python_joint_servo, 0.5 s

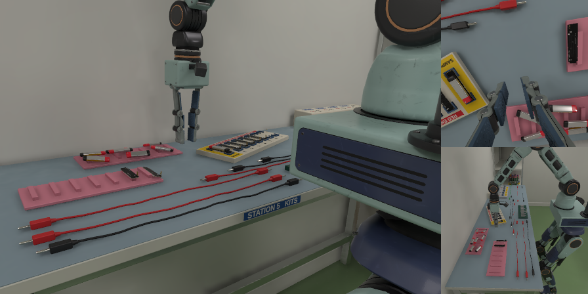R joints -6 40 2 101 -2 39 3, 532 65 80, 0 0 -100, -10 99 0, 25. Torso joints 398. Base. Camera -188 500 284, 77 -58 -27, -60 -80 4
arm.servo_j([-0.105, 0.693, 0.030, 1.761, -0.028, 0.685, 0.047])
arm.gripper.move(0.025)
torso.move(0.398)
base.move(0.000, 0.000, 0.000)

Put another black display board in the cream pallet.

arm.servo_j([-0.364, 0.713, 0.006, 1.738, -0.003, 0.695, 0.349])
